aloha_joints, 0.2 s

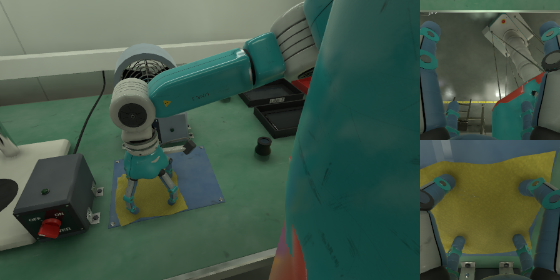R joints 26 43 -51 91 -132 76 133, 388 -291 15, 0 1 -100, 0 100 1, 97, tips 0 -57 124, 49 0 123, 0 53 124, -59 0 124. L joints 113 24 -64 85 -66 101 -1, 353 -32 532, 0 0 -100, 0 -100 0, 126, tips 0 73 123, 73 0 123, 0 -73 123, -73 0 123. Torso joints 601. Camera 119 -74 408, 39 -68 -61, -87 -50 0
[1.975, 0.424, -1.121, 1.481, -1.159, 1.768, -0.014, 1.00, 0.000, 0.073, 0.123, 0.073, 0.000, 0.123, 0.000, -0.073, 0.123, -0.073, 0.000, 0.123, 0.446, 0.751, -0.886, 1.590, -2.300, 1.333, 2.323, 0.77, 0.000, -0.057, 0.124, 0.049, 0.000, 0.123, 0.000, 0.053, 0.124, -0.059, 0.000, 0.124, 0.601]

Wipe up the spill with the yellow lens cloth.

[1.976, 0.421, -1.122, 1.475, -1.160, 1.769, -0.017, 1.00, 0.000, 0.073, 0.123, 0.073, 0.000, 0.123, 0.000, -0.073, 0.123, -0.073, 0.000, 0.123, 0.380, 0.822, -0.870, 1.631, -2.290, 1.283, 2.297, 0.85, 0.000, -0.061, 0.123, 0.061, 0.000, 0.123, 0.000, 0.060, 0.123, -0.060, 0.000, 0.123, 0.600]
